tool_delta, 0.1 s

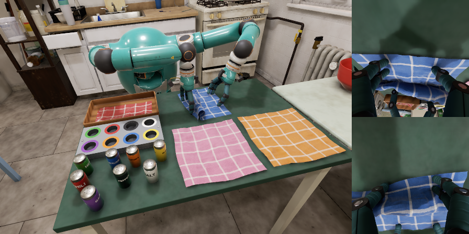R 25 464 686, 0 100 1, -21 -1 98, 90, tips 0 -54 146, 12 53 146, -12 53 147. L 155 461 727, -42 91 -5, 20 4 -98, 89, tips 0 54 145, 12 -53 147, -12 -52 147. Base. Camera 480, -4 61 79, 100 6 0

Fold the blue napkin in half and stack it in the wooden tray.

R507501503500501500501t500500500i500501500m500500500 L501500502499500500501t500500500i500499500m500500500
